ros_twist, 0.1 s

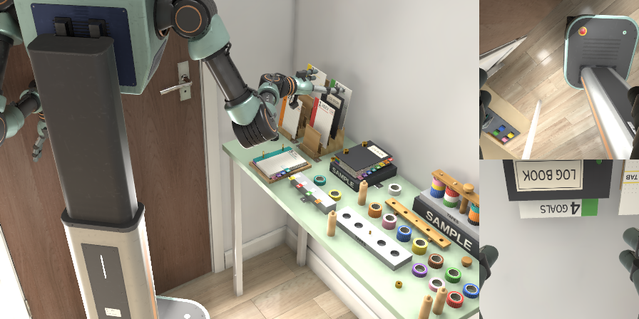R 512 -552 267, 67 -71 -22, 72 69 -2, 117, tips 0 -68 146, 12 67 147, -12 67 147. L 139 242 139, -1 1 -100, -2 -100 -1, 126, tips 0 75 145, 12 -74 147, -12 -74 147. Base. Camera -1242 -590 1206, 80 15 -58, 17 -98 -2

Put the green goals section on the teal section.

right_twist: {linear: {x: 0.098, y: -0.093, z: -0.101}, angular: {x: 0.00, y: -0.12, z: -0.06}}
right_gripper: {position: 0.117}
right_thumb: {thumb_x: 0.000, thumb_y: 0.000, thumb_z: 0.000}
right_index: {index_x: 0.000, index_y: 0.000, index_z: 0.000}
right_middle: {middle_x: 0.000, middle_y: 0.000, middle_z: 0.000}
left_twist: {linear: {x: 0.003, y: 0.002, z: -0.001}, angular: {x: 0.00, y: 0.00, z: 0.00}}
left_gripper: {position: 0.126}
left_thumb: {thumb_x: 0.000, thumb_y: 0.000, thumb_z: 0.000}
left_index: {index_x: 0.000, index_y: 0.000, index_z: 0.000}
left_middle: {middle_x: 0.000, middle_y: 0.000, middle_z: 0.000}
cmd_vel: {linear: {x: 0.000, y: 0.000}, angular: {z: 0.00}}
